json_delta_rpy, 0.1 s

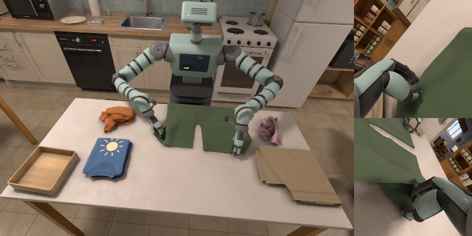R 537 -177 833, 0 0 -100, 66 75 0, 26, tips 13 20 104, 17 59 105, 4 59 105. L 615 239 833, -1 0 -100, -100 6 1, 17, tips 13 -27 103, 18 -55 104, 4 -58 104. Base. Camera 1207 -28 1610, -72 -5 -70, -9 100 2

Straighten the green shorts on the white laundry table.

{"right": {"position": {"x": 0.7, "y": 0.4, "z": -0.3}, "grip": 0.00, "thumb": {"thumb_x": 1.6, "thumb_y": 12.2, "thumb_z": -5.2}, "index": {"index_x": 0.0, "index_y": -8.4, "index_z": -2.7}, "middle": {"middle_x": 0.0, "middle_y": -4.6, "middle_z": -1.7}}, "left": {"position": {"x": -0.5, "y": 0.2, "z": -0.4}, "grip": 0.00, "thumb": {"thumb_x": 0.1, "thumb_y": -2.1, "thumb_z": -1.3}, "index": {"index_x": -0.1, "index_y": 2.5, "index_z": -0.5}, "middle": {"middle_x": 0.0, "middle_y": 2.3, "middle_z": -0.5}}}
